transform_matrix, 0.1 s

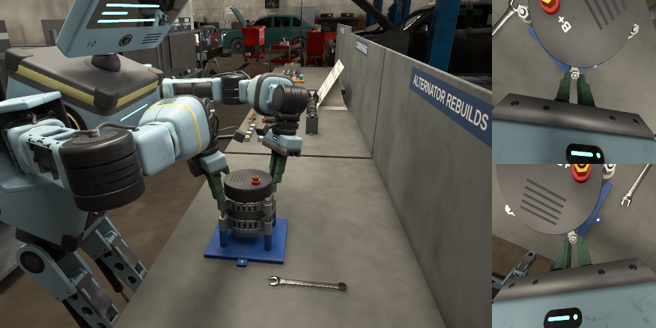R 400 -130 1000, 17 12 -98, 59 -81 0, 12. L 531 -11 1000, -16 -12 -98, -59 81 0, 14. Base. Camera 568 -885 1397, -12 92 -38, 99 12 -2
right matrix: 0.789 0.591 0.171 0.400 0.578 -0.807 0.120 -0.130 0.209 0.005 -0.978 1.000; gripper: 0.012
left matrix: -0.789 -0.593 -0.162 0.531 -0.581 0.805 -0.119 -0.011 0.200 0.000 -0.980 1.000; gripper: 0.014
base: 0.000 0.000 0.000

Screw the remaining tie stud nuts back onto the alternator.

right matrix: 0.959 0.194 0.205 0.398 0.191 -0.981 0.036 -0.126 0.208 0.005 -0.978 0.999; gripper: 0.000
left matrix: -0.959 -0.202 -0.201 0.531 -0.199 0.979 -0.038 -0.015 0.204 0.004 -0.979 1.000; gripper: 0.000
